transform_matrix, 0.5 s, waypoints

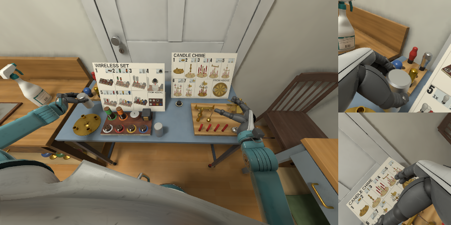R 491 -120 261, 61 79 -5, 79 -61 -6, 96, tips 15 -12 123, 21 106 124, 4 106 125. L 431 625 146, 77 -24 -58, -30 -95 0, 40, tips 15 -20 124, 21 -74 125, 4 -76 125. Base. Camera 122 21 626, 58 17 -80, 28 -96 0
right matrix: 0.078 0.791 0.607 0.491 0.010 -0.609 0.793 -0.120 0.997 -0.056 -0.055 0.261; gripper: 0.096; thumb: 0.015 -0.012 0.123; index: 0.021 0.106 0.124; middle: 0.004 0.106 0.125
left matrix: 0.558 -0.301 0.774 0.431 -0.175 -0.954 -0.244 0.625 0.811 0.001 -0.585 0.146; gripper: 0.040; thumb: 0.015 -0.020 0.124; index: 0.021 -0.074 0.125; middle: 0.004 -0.076 0.125
base: 0.000 0.000 0.000

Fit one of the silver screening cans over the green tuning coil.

right matrix: 0.079 0.790 0.608 0.491 0.010 -0.610 0.792 -0.120 0.997 -0.056 -0.056 0.261
left matrix: 0.505 -0.516 0.692 0.416 -0.306 -0.857 -0.415 0.502 0.807 -0.002 -0.591 0.197; gripper: 0.025; thumb: 0.016 -0.041 0.119; index: 0.020 -0.060 0.122; middle: 0.004 -0.067 0.123
